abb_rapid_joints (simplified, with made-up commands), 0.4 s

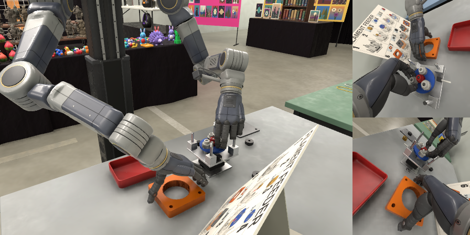R joints 26 54 -77 53 90 -64 -76, 529 -71 17, -1 0 -100, -1 100 0, 96, tips 15 -23 117, 21 117 117, 4 117 119, -13 118 115, -28 113 96. L joints 40 30 -58 93 40 -73 -22, 503 104 93, 0 0 -100, -71 70 0, 17, tips 15 -29 125, 24 -61 127, 6 -62 126, -10 -40 67, -21 -39 60. Torso joints 641. Base. Camera 955 -346 472, -75 49 -44, 55 84 0
T_ROB_R: MoveAbsJ [25.9,53.7,-77.5,52.8,90.4,-64.2,-76.0], v10, fine, tool0;
T_ROB_R: g_MoveTo 96.0;
T_ROB_R: Set_thumb [15.2,-23.4,117.0];
T_ROB_R: Set_index [21.1,117.2,117.3];
T_ROB_R: Set_middle [3.9,117.4,118.9];
T_ROB_R: Set_ring [-12.7,118.2,115.2];
T_ROB_R: Set_little [-27.7,113.0,95.9];
T_ROB_L: MoveAbsJ [40.1,29.5,-58.5,92.6,39.5,-72.7,-21.9], v10, fine, tool0;
T_ROB_L: g_MoveTo 17.5;
T_ROB_L: Set_thumb [15.0,-29.2,125.1];
T_ROB_L: Set_index [24.0,-61.4,126.5];
T_ROB_L: Set_middle [6.3,-62.0,125.5];
T_ROB_L: Set_ring [-10.0,-40.2,66.5];
T_ROB_L: Set_little [-21.3,-38.8,60.0];
Set_torso [640.9];
Set_base [0.0,0.0,0.0];

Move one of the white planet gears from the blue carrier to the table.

T_ROB_R: Set_thumb [15.2,-24.2,117.0];
T_ROB_R: Set_index [21.2,117.9,116.8];
T_ROB_R: Set_middle [3.9,117.9,118.8];
T_ROB_R: Set_ring [-12.7,118.8,114.8];
T_ROB_R: Set_little [-28.1,114.5,94.8];
T_ROB_L: g_MoveTo 1.2;
T_ROB_L: Set_thumb [15.2,-39.5,121.9];
T_ROB_L: Set_index [22.7,-54.3,124.3];
T_ROB_L: Set_middle [6.3,-58.7,123.9];
T_ROB_L: Set_ring [-10.0,-40.2,63.5];
T_ROB_L: Set_little [-21.4,-39.8,58.0];
Set_base [-0.1,0.1,0.0];
